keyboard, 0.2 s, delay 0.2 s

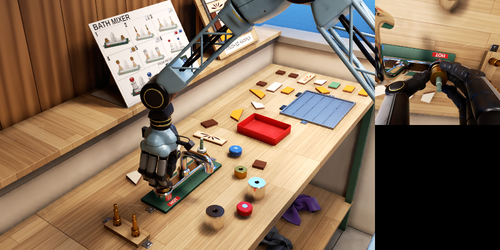R -82 736 995, 0 100 0, -53 0 -85, 34, tips 0 -27 175, 30 13 175, 0 30 179, -30 14 175. Camera 820, -1 49 87, 100 2 0

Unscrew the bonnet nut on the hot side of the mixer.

> q21 x15
